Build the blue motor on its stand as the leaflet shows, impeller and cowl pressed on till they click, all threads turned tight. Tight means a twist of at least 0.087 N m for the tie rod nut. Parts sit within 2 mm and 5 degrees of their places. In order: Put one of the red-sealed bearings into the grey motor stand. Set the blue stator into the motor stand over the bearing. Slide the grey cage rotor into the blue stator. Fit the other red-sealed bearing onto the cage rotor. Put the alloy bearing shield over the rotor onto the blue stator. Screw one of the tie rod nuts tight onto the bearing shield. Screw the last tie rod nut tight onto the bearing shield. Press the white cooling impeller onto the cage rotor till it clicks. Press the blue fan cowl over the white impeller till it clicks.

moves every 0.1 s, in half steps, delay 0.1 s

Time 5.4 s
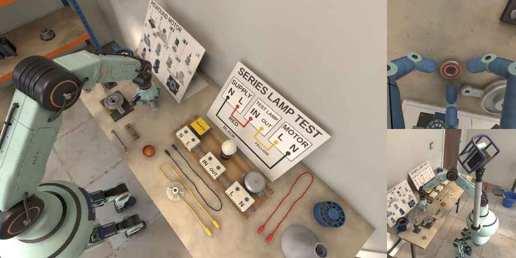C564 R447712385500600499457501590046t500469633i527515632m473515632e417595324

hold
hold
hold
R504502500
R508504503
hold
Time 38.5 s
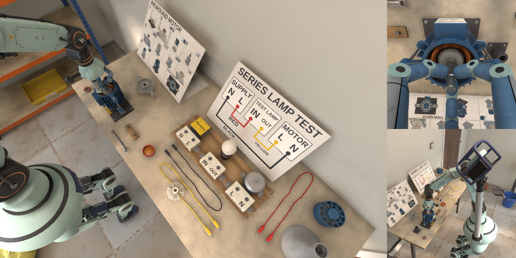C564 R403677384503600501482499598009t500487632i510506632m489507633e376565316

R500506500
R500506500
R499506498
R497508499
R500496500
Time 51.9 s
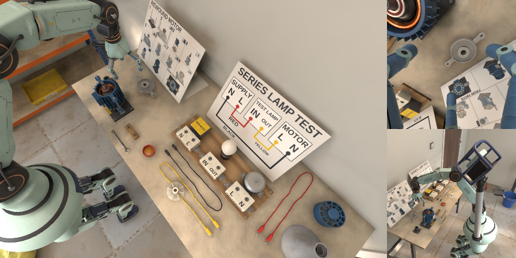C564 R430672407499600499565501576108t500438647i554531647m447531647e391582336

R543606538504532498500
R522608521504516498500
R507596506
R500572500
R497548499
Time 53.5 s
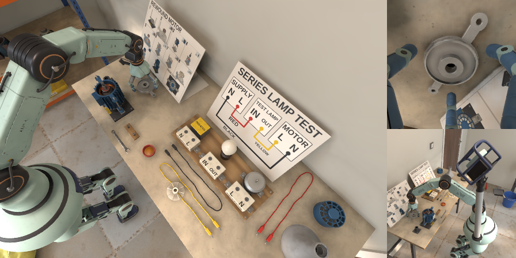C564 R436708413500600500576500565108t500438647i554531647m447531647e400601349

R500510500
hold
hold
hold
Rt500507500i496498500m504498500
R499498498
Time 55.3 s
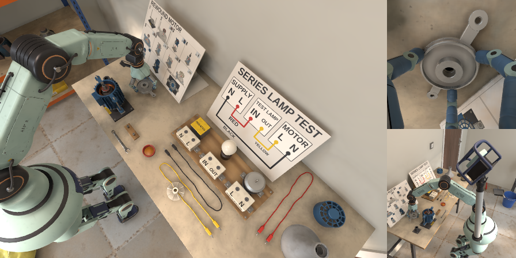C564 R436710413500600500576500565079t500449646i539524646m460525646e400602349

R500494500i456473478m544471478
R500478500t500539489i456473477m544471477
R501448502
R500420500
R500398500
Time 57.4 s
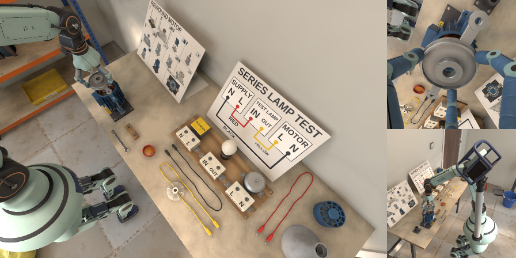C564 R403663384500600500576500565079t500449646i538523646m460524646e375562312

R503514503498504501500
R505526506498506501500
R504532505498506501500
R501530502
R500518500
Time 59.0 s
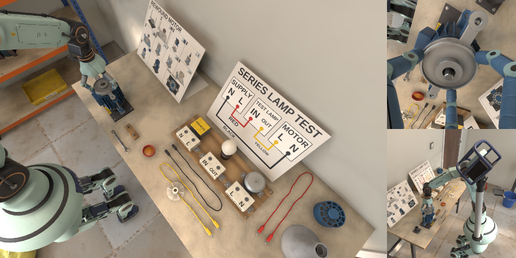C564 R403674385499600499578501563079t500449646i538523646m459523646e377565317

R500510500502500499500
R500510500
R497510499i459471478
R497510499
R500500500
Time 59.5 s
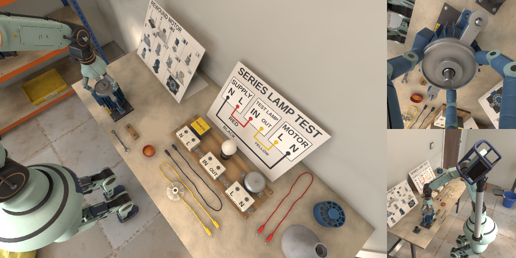C564 R403675385500600500578500563079t500449646i538523646m459523646e377565318

hold
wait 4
R497498499t500534492i464476484m539474483
Rt500515498i484489496m517488496
R500498500t500499500i500500501m499500500
R500494500t500497500i502501501m498501500
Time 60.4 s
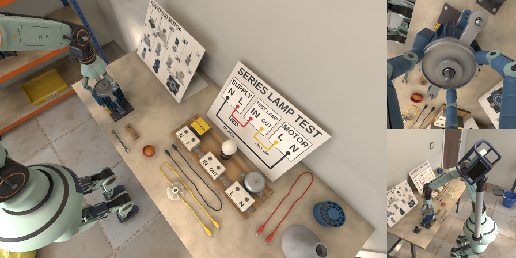C564 R403675385500600499578501563083t500447646i539524647m458524646e377565318

R500480500t500496500i504502500m497502500
R500466500t500491500i512506499m491505500
R500464500t500495500m492505500
R500468500t500499500i507503500m495503500
R500480500
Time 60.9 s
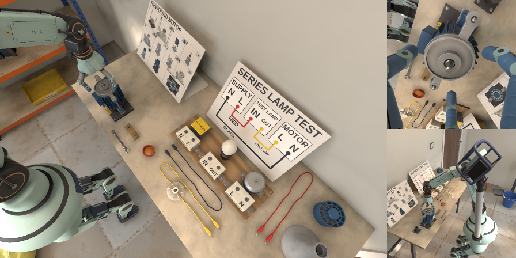C564 R403667385500600500578500563101t500440646i550529646m450529646e376564314

hold
hold
hold
R504490494500490500500t500515500i489494500m511494500
R510480483500480500500
R521482464500464500500i490494500m511494499
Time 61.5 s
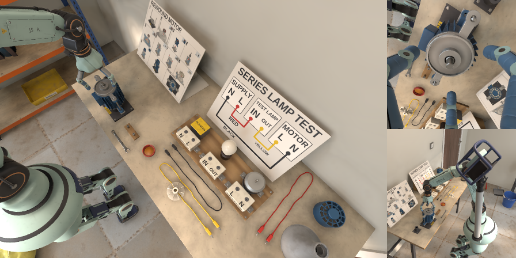C564 R404665384500600499575501567088t500449646i546526647m455526646e375563312

R531488447500450500500t500510493i490494493m510494493
R540496432500442500500t500511489i490494490m511493489
R548502420500440500500t500511488i489494487m511494488
R550510416500440500500t500510493i490494492m510494493
R549520417497442499500i490494496m509495497
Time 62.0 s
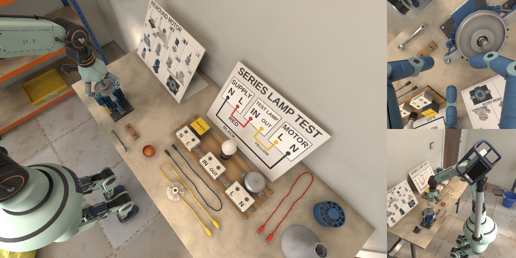C564 R414663367500600501534499594048t500468634i528516635m473516634e374559301

R539544430497452499500i491495499m510494499
R528572450500466500500t500503499i495497499m505497499
R516598473500482500500t500505500i495497500m505497500
R506616489497494499500t500507500i496498500
R501616497
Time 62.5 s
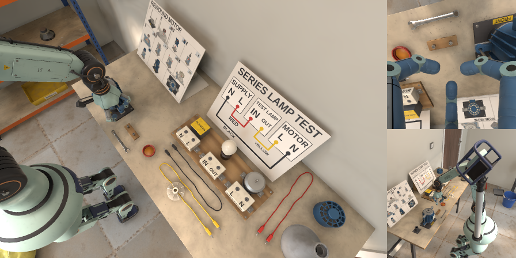C564 R423682353499600501502499600027t500476633i518510633m483510633e381562307

R500604500t500504500
R498576501t500501499i497498499m503498499
R498550501502500499500t500505497i492495495m508495495
R500522500t500502499i497498498m503498498
Rt500501501i502501501m497502501
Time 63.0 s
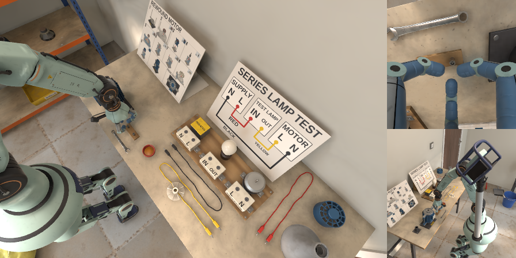C564 R423704353500600500501500600013t500483631i511507630m489506630e390569317

hold
Rt500499501
R498504501i502501501
R499516503500502500500
R501528506
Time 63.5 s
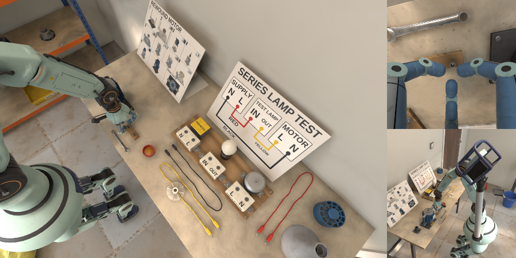C564 R423705353500600500502500600020t500482633i515509632m484509632e391570318

R502530505499504498500
R501524502499504498500
R500512500
hold
hold
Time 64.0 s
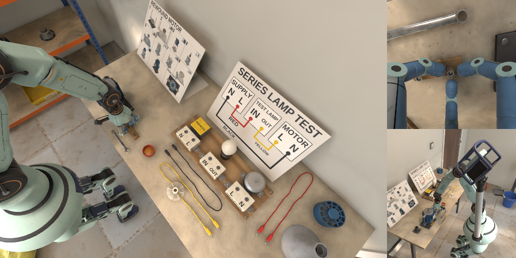C564 R423710354501600500504500600020t500482633i515509632m484509632e394573321

R500500500
Rt500505500i496498500m504498500
hold
R499500498t500505500i496498500m504498500
Rt500504500i496498500m504497500
Rt500504500i496497500m504497500
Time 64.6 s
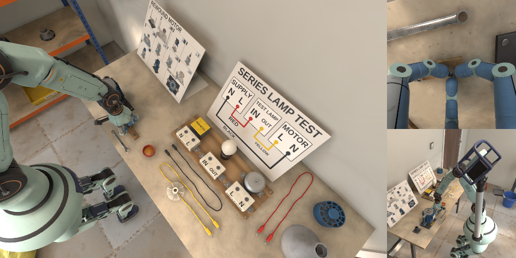C564 R423710353501600500504500600009t500488633i511507633m489507632e394573321

Rt500504500i496497500m504497500
Rt500505500i496497500m502499500
R500500500t500501498i498499498m502499498
Rt500504496i494497495m507496495
Rt500506494i490495491m510494491
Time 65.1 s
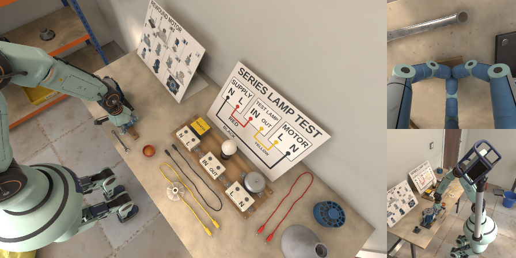C564 R423710353501600500504500600004t500490633i509505633m491505633e393573321

R500498500t500508494i489494491m511494491
R500488500
R500474500
R500456500
R500434500i489495491
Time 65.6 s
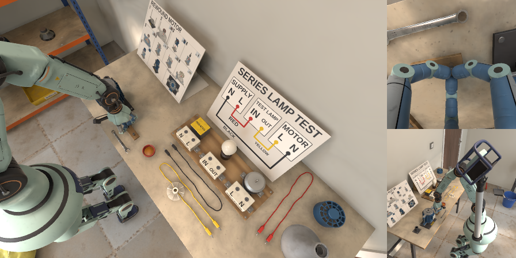C564 R423705353501600500504500600004t500490632i509505633m491505633e391570317

R500410500
R501394502
R498394505500496500500
R492406512498484501500
R480422529498460501500
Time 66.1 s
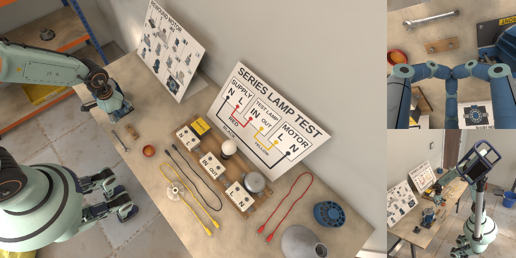C564 R422678355501600500499500600004t500491632i509505633m491505633e378561304

R469442544498438501500
R462460556498420501500
R456474563499410503500
R455484566499406503500
R454488569501404502500
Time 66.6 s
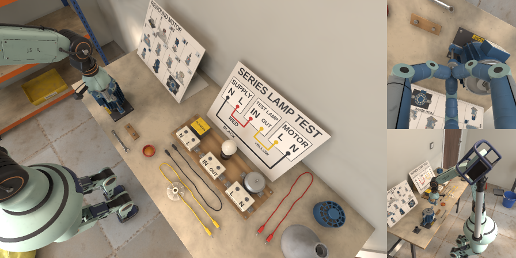C564 R411668370501600499430501572004t500491632i509505633m491505633e375560305

R454492569501402502500
R452494569501402502500
R452496569501404502500
R455498566501406502500
R456506563501402502500
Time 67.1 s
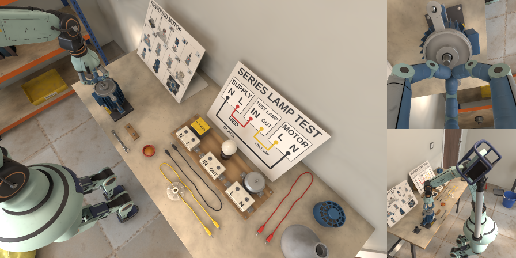C564 R397666390500600500402500478004t500491632i509505633m491505633e375564315

R462514556501404502500
R472522541500410500500
R483528525500418500500
R490526513501438502500
R495520504503462501500
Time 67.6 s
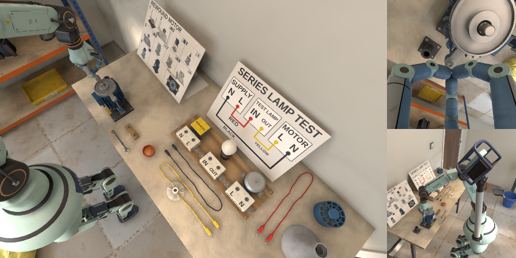C564 R391672399500600499441500419004t500491632i509505633m491505633e374568324

R500510500
R500504500500496500500
hold
R500500500t500507495i488495491m511493491
hold
R502502499502494499500
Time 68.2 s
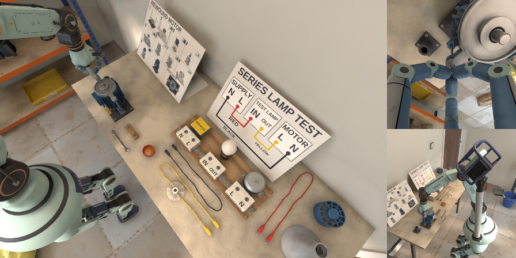C564 R391673398500600500445500417004t500490632i509505633m490505633e375568325

R502504499502488499500
R502504499500488500500
R502504499500488500500
R502506499
R502510499
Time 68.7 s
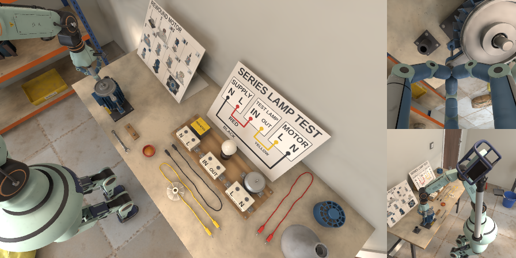C564 R391674398500600501453501412004t500490632i509505633m490505633e375568325

R500512500
R500512500
R500500500
hold
hold
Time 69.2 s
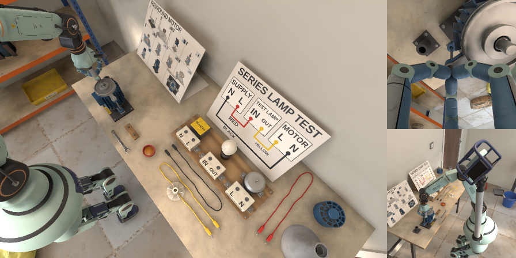C564 R391676398500600501453501411004t500491632i509505633m490505633e375568325

hold
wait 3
R501500502500510500500
R501500502500524500500
R501500502500548500500
R501500502500572500500
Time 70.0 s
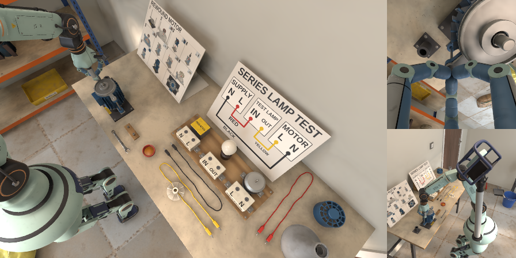C564 R391676398500600500437500422004t500491632i509505633m490505633e375569326

R501500502500590500500
R501500502502602499500
R501500502502608499500
R501500502503610501500
R501500502501608502500
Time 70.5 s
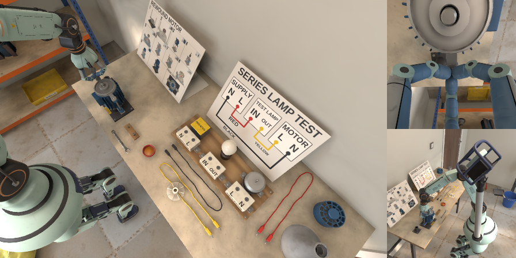C564 R391676398500600501400500505004t500491632i509505633m490505633e375568325

R501500502500610500500
R502500504500610500500
R502500504500608500500
R503500503500608500500
R503500503502608499500
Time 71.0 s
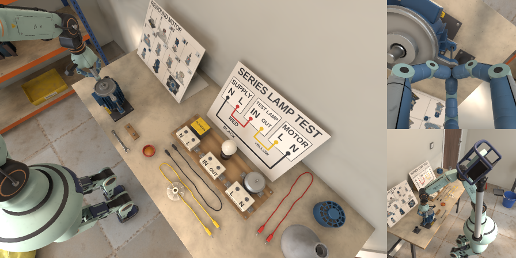C564 R391676398500600500452500588004t500490632i509505633m490505633e375569326

R503500501502608499500
R503500501503610501500
R503500501501610502500
R503500501500606500500
R503502501500608500500
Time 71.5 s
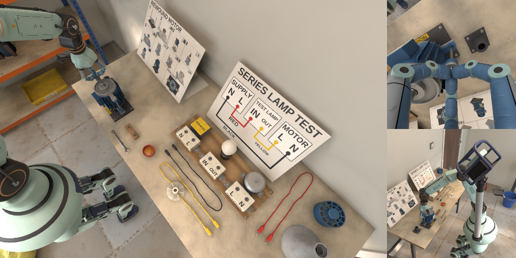C564 R391676398500600500551500586004t500490633i509505633m490505633e375569326

R504502500502608499500
R504500500502610499500
R502500499500608500500
R502502499500608500500
R502502499502608499500
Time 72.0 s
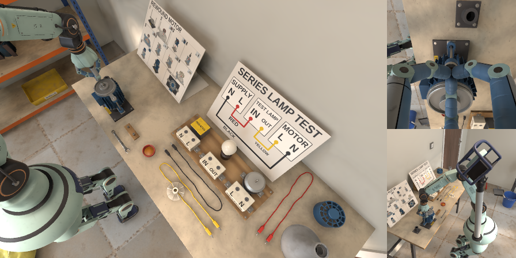C564 R391676398500600500600500502004t500490633i509504633m490505633e375569326

R502502499502608499500
R502502499501606502500
R502502499501608502500
R502502499500610500500
R502502499500608500500
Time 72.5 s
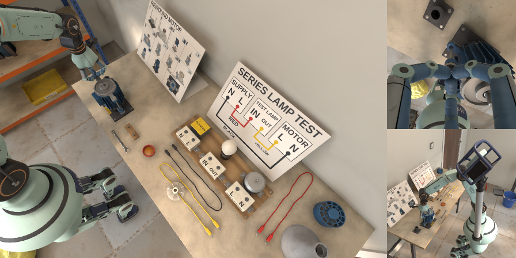C564 R391676398500600501553501415004t500490633i509505633m490505633e375569326

R502502499500600500500
R500502500500562500500
R500502500499520498500
Rt500507496i488496491m512493490
hold
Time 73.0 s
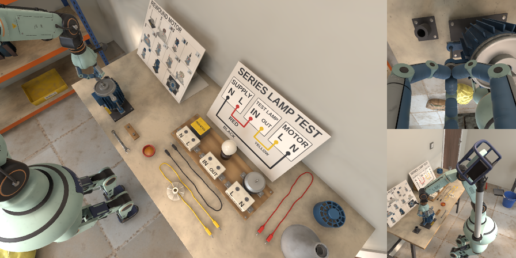C564 R391676398500600500507500400004t500490632i509505633m490505633e375569326

Rt500505497i491497493m509495493
Rt500502499i497499498m503498498
R500502500500496500500t500499500i501500500m499500500
R500502500500484500500t500496500i503502500m497502500
R500500500500466500500t500496500i504502500m496502500
R500500500500436500500m497502500
R500500500500408500500i502501500m499501500
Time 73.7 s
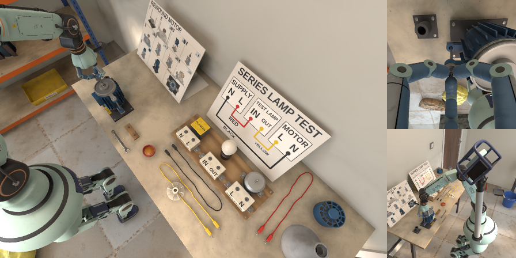C564 R391676398500600500526500403011t500487633i511506633m488507633e375569326

R500500500500396500500t500499500i501501500
R500500500498396501500
R500500500498394501500
R500500500500392500500
R500500500500394500500
